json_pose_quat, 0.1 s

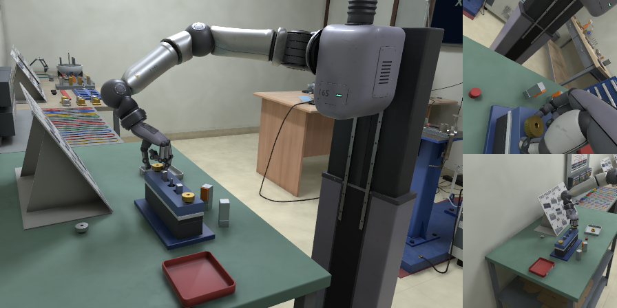R 464 -249 107, 1 -1 -100, -67 74 -1, 19, tips 13 17 104, 13 61 105, 5 37 62, -8 34 55. Base. Camera 886 547 436, -61 -73 -31, -78 63 5
{"arm": {"position": [0.464, -0.249, 0.107], "rotation": [0.002, -0.362, 0.932, -0.004], "gripper": 0.019, "thumb": [0.013, 0.017, 0.104], "index": [0.013, 0.061, 0.105], "middle": [0.005, 0.037, 0.062], "ring": [-0.008, 0.034, 0.055]}, "base": [0.000, 0.000, 0.000]}

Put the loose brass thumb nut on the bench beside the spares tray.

{"arm": {"position": [0.463, -0.249, 0.108], "rotation": [0.000, -0.047, 0.999, 0.000]}}
